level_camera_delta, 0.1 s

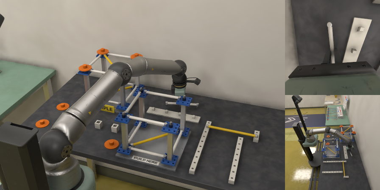R 183 997 1475, 12 99 11, -13 13 -98, 11. Base. Camera 1032, -1 54 84, 100 2 0

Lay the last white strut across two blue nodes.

R495459496499492500489 B500500500
